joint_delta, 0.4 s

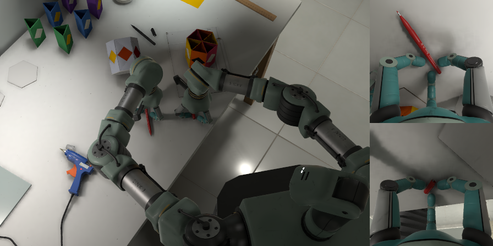R joints 73 -11 -87 50 -139 101 -62, 539 113 2, 0 0 -100, 5 -100 0, 27, tips 0 -22 132, 18 11 133, -19 11 132. L joints 63 33 -66 73 102 -111 -19, 581 261 2, 0 0 -100, 0 100 0, 28, tips 0 22 132, 19 -11 132, -19 -11 133. Torso joints 307. Camera -145 352 1375, 43 -13 -89, -20 -98 5

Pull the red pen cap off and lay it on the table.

R528541505603494522547501t500500500i500500500m500500500 L525529494562524474546501t500500500i500500500m500500500
